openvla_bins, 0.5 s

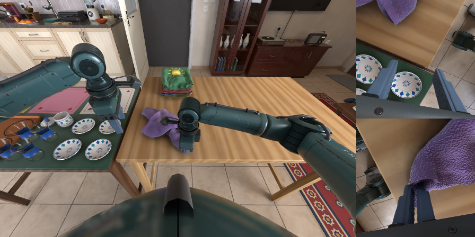R 31 123 529, -1 70 71, 12 -71 70, 6. L -196 14 444, 0 67 74, 18 73 -66, 54. Base. Head 0 45. Camera 1277, 0 -71 -71

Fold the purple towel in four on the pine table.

129 100 108 132 126 124 0 128 128 128 128 128 128 126 128 128 128 128 128
